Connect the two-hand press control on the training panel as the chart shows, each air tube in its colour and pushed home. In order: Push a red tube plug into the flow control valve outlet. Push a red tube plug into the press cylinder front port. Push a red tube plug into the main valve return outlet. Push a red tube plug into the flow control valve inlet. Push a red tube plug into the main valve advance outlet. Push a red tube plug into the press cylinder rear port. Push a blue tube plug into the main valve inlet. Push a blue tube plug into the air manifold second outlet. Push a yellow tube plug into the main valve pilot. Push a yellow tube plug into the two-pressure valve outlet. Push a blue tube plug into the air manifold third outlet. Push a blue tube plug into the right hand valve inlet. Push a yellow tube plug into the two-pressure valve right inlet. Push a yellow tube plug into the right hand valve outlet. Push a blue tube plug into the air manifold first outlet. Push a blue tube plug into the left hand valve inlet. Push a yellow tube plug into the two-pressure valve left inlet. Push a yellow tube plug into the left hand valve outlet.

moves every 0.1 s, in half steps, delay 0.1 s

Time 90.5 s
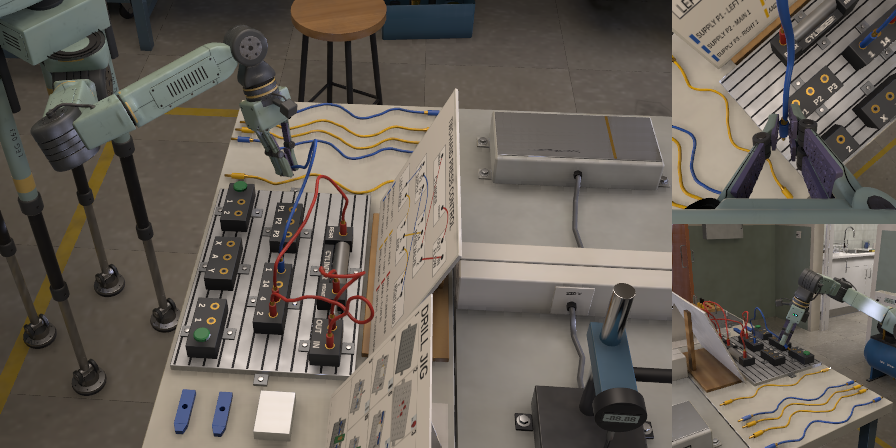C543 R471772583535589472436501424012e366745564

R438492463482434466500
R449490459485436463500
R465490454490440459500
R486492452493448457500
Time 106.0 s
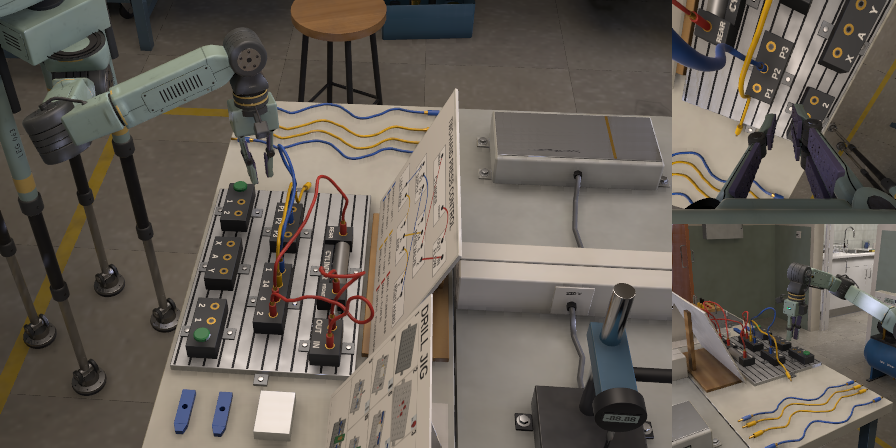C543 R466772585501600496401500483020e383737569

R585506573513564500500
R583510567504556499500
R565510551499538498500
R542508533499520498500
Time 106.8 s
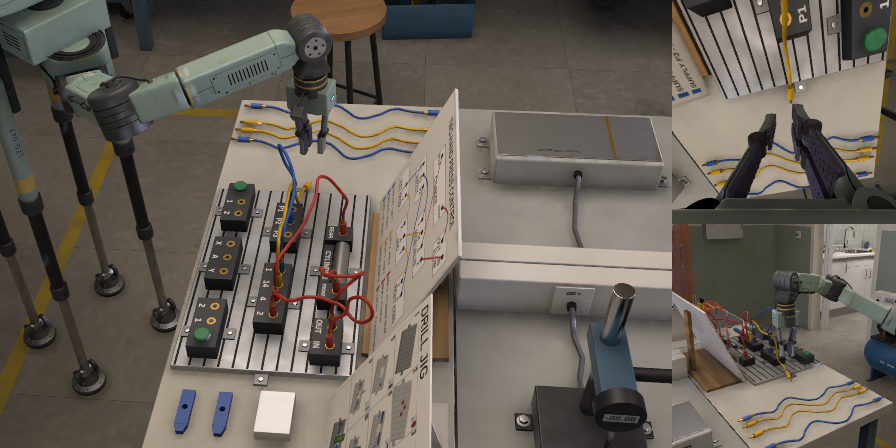C543 R488774603500600503406499534020e402734578

hold
R495514494497498500508
R488528489496494501500
R482546484496490501500e485524481
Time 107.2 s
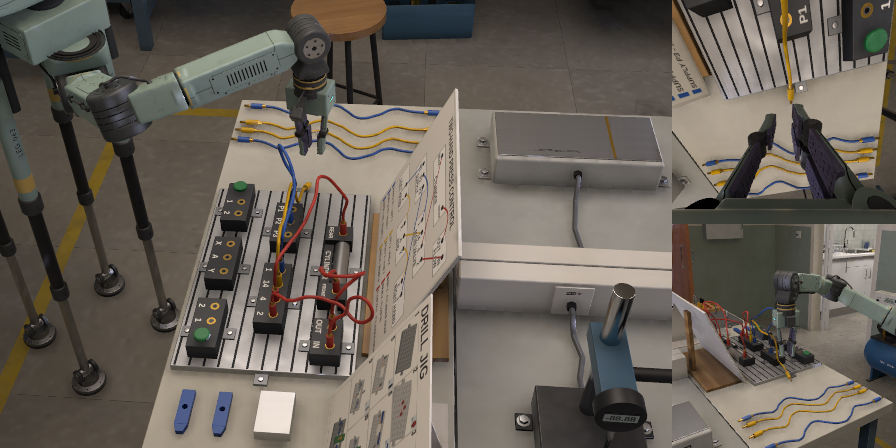C543 R487776602501600502405500533023e401734577

R480560482493488501500e482530478
R483566483493490501500
R488564489496494501500
R493552495
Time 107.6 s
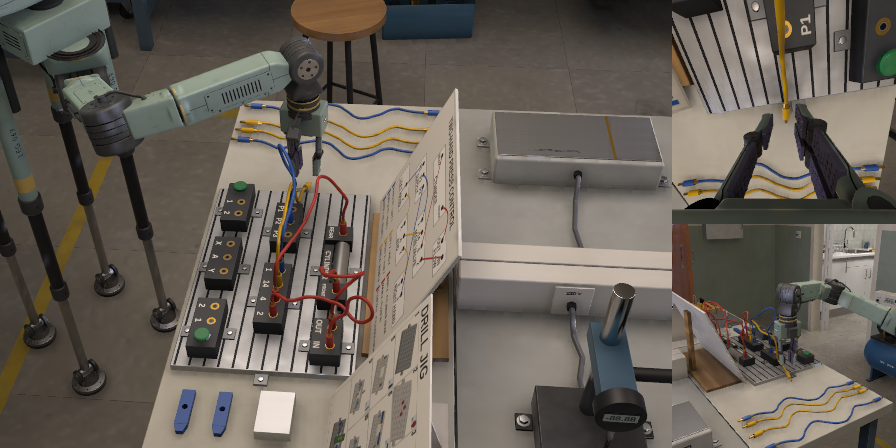C543 R483789599500600498403500525028e398741572

R499538498
R500522500
R500512500
hold
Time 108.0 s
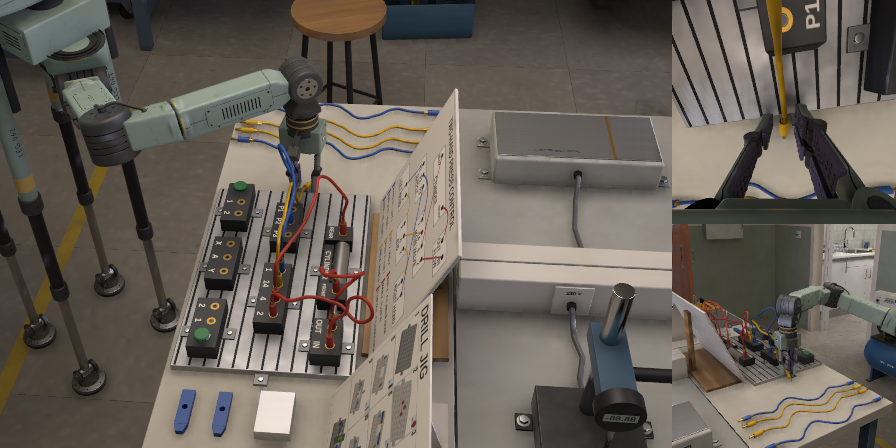C543 R483796598500600497403500525028e397743571

hold
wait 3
R500500500500500500472
hold
hold
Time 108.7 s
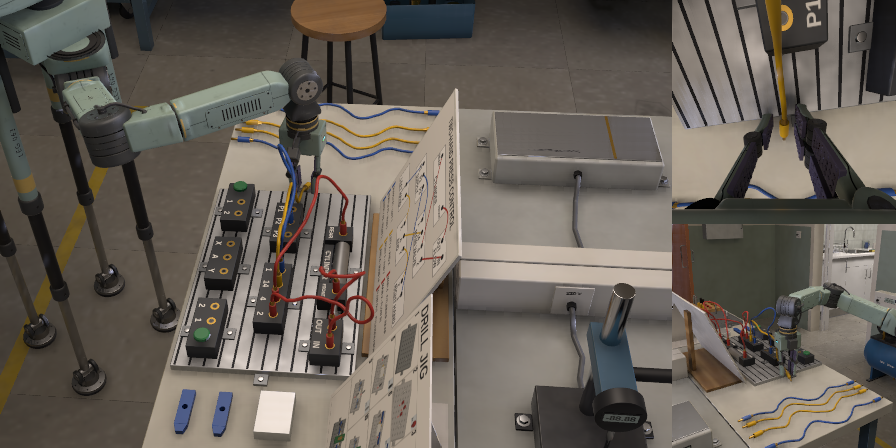C543 R483796598500600497403500525022e397743571

hold
hold
hold
hold
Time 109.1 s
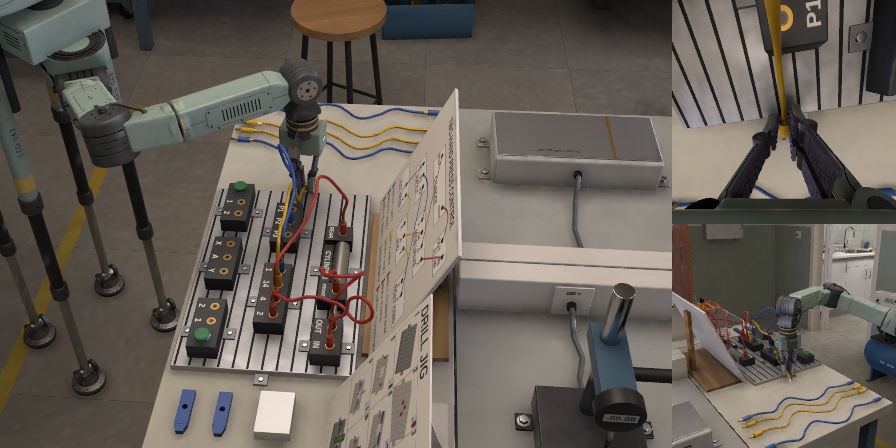C543 R483796598500600497403500525012e397743571

hold
R500494500
R500484500
R496466498500494500500
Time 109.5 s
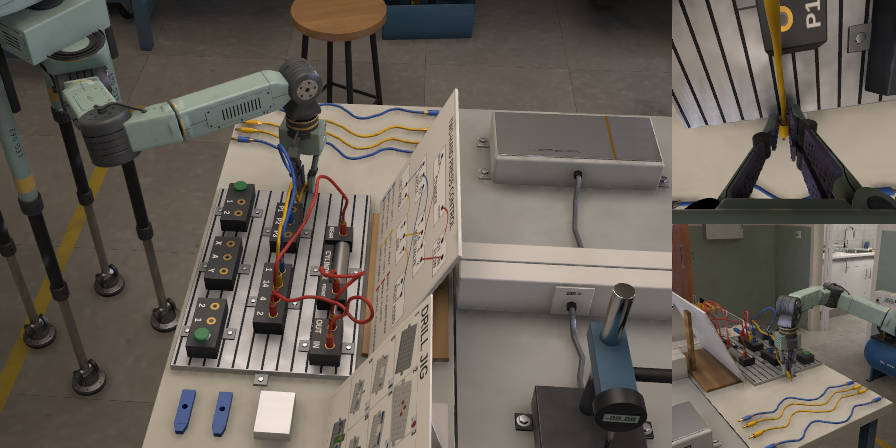C543 R483795598500600497403500525012e397743572

R488446492500484500500
R472432479498468501500
R454424465498450501500
R439430454494438499500
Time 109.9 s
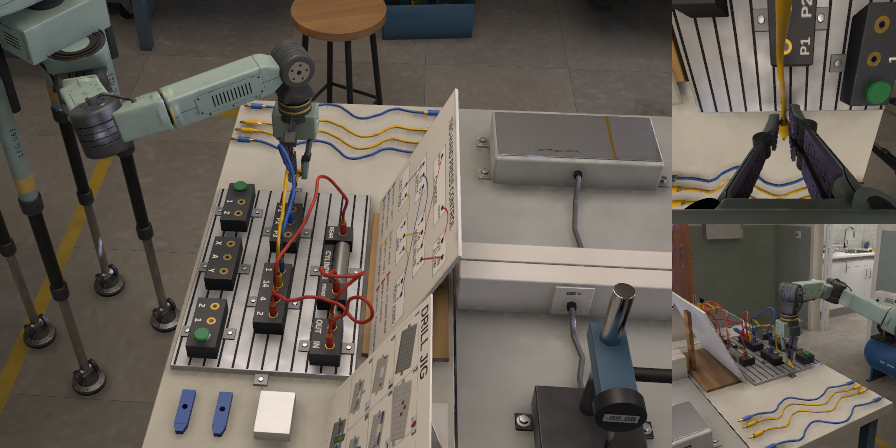C543 R477781594500600496400500502012e391737571

R429446444485434497500
R424466438477434493500e405502479
R421482435467434488500e386516477
R420492434464436481500e365532481
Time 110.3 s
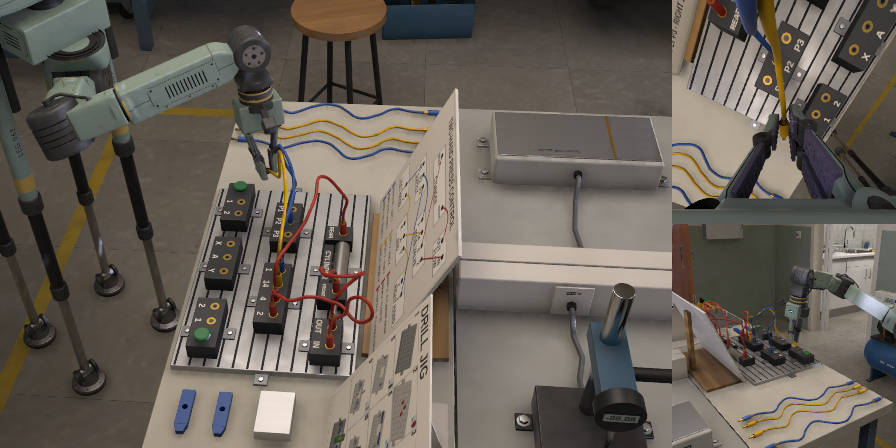C543 R461773581511598482412502453012e370738567

R423494437465440477500e351552488
R423496437470440473500
R423498437473440470500
R423498434475438466500
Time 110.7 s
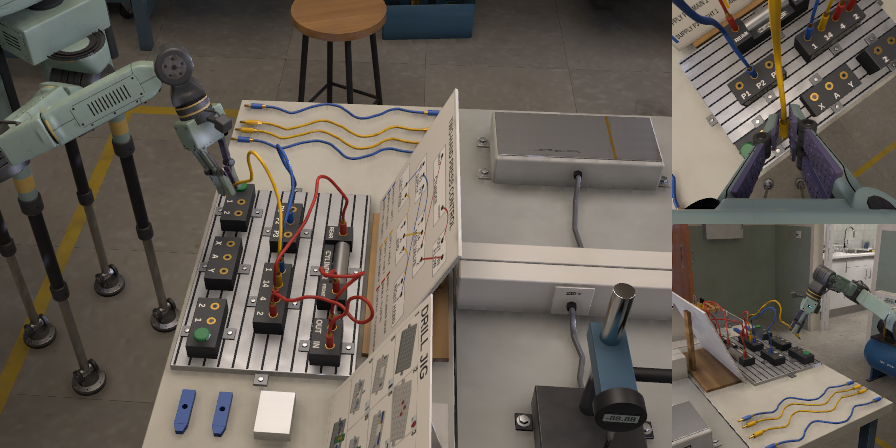C543 R444772567542586472442501418012e336754566

R426496434480438462500
R440494433484442459500
R458494426486448455500
R490500431489458455500
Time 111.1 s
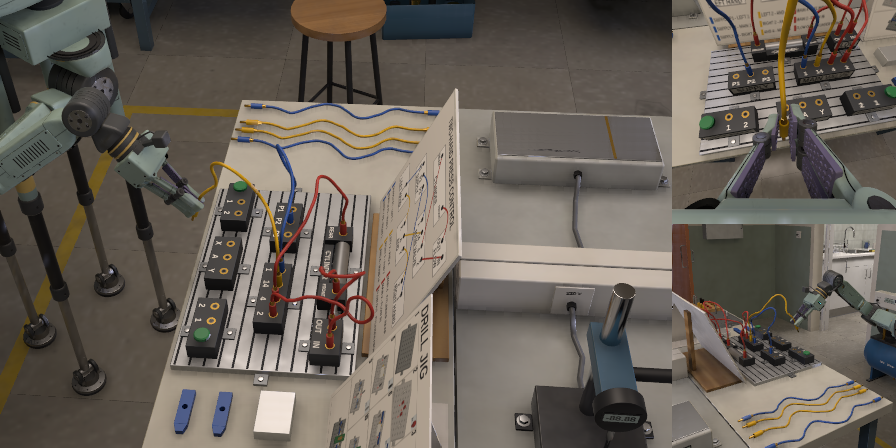C543 R430770552575564488482502402012e316788577

R530510439491474458500
R558524458495488465500
R571536476498496478500
R558534492498500491500
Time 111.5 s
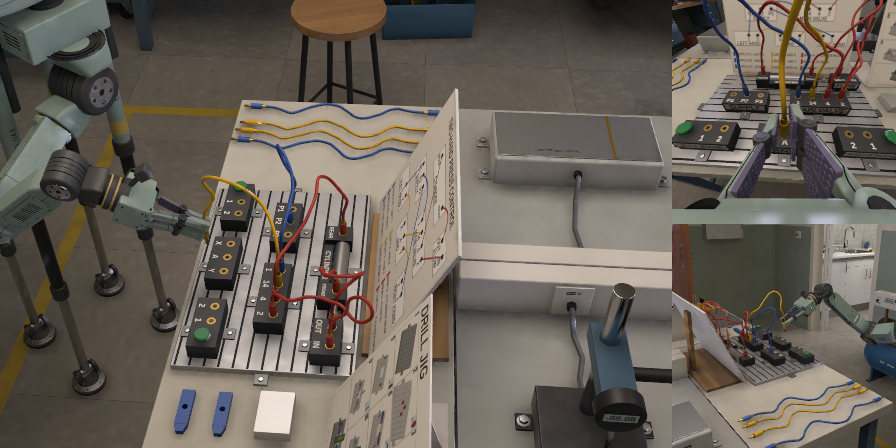C543 R440775542590543497496501400012e324806579

R534526501
R514516501
R506508501
hold
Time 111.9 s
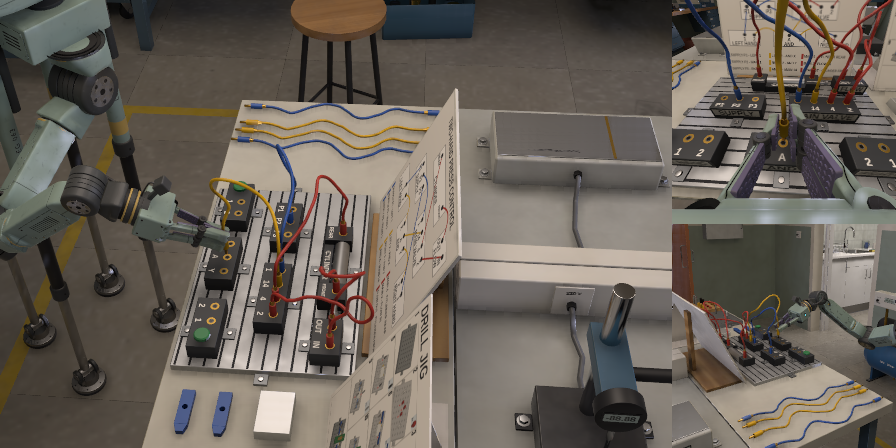C543 R445779542591542496496500400012e327809579

hold
hold
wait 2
R500508503499500498500
R500516503
